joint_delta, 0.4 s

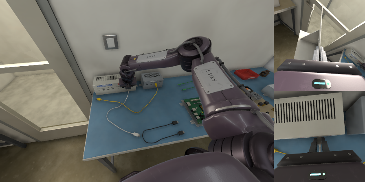R joints 102 27 -124 77 -54 -6 -25, 658 -204 62, 41 -10 -91, -24 -97 0, 15. L joints 88 110 -54 101 -72 14 -66, 435 571 379, 78 -3 -63, 25 -91 34, 3. Torso joints 736. Base. Head -25 46. Camera 123 -30 599, 63 -30 -72, -42 -91 0

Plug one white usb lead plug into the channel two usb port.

R505514501532502473514485 L502504500502501503500497 B500500500
